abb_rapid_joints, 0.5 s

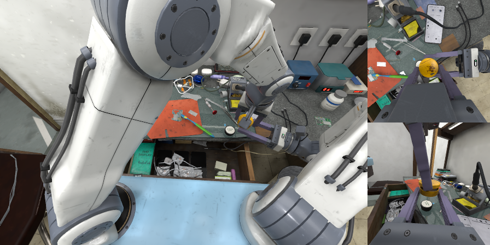R joints 48 61 125 67 88 -6, 590 -194 77, 42 91 0, 91 -42 1, 47. L joints -55 28 104 -14 34 40, 585 -191 112, 25 -12 -96, -42 -91 0, 52. Torso joints 604. Camera 233 4 575, 58 3 -81, 6 -100 0
T_ROB_R: MoveAbsJ [47.8,61.0,124.9,67.2,87.5,-5.8], vmax, fine, tool0;
T_ROB_R: g_MoveTo 46.6;
T_ROB_L: MoveAbsJ [-54.8,28.2,104.3,-13.7,34.5,40.3], vmax, fine, tool0;
T_ROB_L: g_MoveTo 51.6;
Set_torso [603.7];

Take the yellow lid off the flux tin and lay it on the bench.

T_ROB_R: g_MoveTo 38.0;
T_ROB_L: MoveAbsJ [-54.8,27.1,103.4,-13.1,36.5,39.5], vmax, fine, tool0;
T_ROB_L: g_MoveTo 39.7;
